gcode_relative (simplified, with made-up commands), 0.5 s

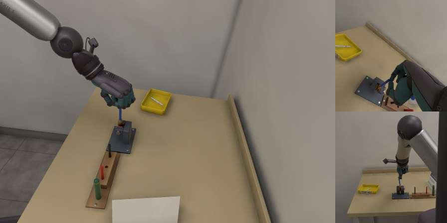R 588 124 143, 7 -2 -100, 96 -26 8, 0, tips 17 37 106, 19 51 107, 7 44 67, -10 41 60, -21 41 54. Camera 566 -447 582, 23 76 -61, 97 -20 12

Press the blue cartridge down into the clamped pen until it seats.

G91 G1 X0.1 Y0.9 Z12.9 A0.0 B0.0 C0.0 S7.5
M100 (thumb) -0.3 -11.2 1.8
M100 (index) -1.8 14.0 1.1
M100 (middle) 0.1 0.0 0.8
M100 (ring) 0.1 -0.2 2.2
